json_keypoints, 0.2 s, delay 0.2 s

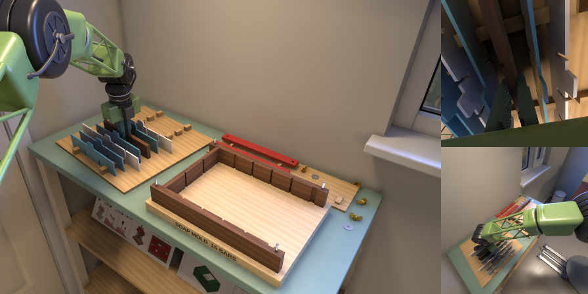R 1068 290 32, 0 0 -100, 92 -39 0, 11. Base. Camera 256 -281 632, 80 24 -55, 31 -95 3
{"arm": {"points": [1068.2, 289.9, 152.4, 1053.9, 295.7, 32.4, 1082.6, 283.6, 32.5]}, "base": [0.0, 0.0, 0.000]}

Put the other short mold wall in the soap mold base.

{"arm": {"points": [1064.3, 279.8, 206.0, 1055.3, 283.6, 86.0, 1073.5, 275.4, 86.0]}, "base": [0.1, 0.1, 0.000]}
